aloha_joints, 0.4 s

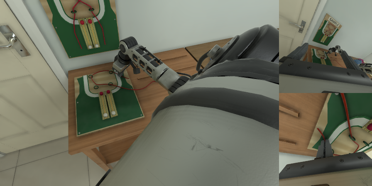R joints 17 30 3 80 32 -81 -13, 498 -413 828, 34 3 -94, -9 100 0, 3. L joints 5 39 -6 138 -104 43 0, 398 93 1147, 55 -83 -7, -78 -54 32, 110. Torso joints 476. Base. Head -52 52. Camera 86 -59 1342, 38 -48 -79, -78 -62 0
[0.094, 0.683, -0.097, 2.407, -1.808, 0.755, -0.007, 1.00, 0.300, 0.524, 0.056, 1.403, 0.565, -1.412, -0.228, 0.02, 0.476, 0.000, 0.000, 0.000, -0.902, 0.907]

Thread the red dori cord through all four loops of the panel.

[0.094, 0.683, -0.097, 2.406, -1.808, 0.756, -0.007, 1.00, 0.338, 0.531, 0.051, 1.388, 0.565, -1.436, -0.222, 0.00, 0.476, 0.000, 0.000, 0.000, -0.901, 0.906]
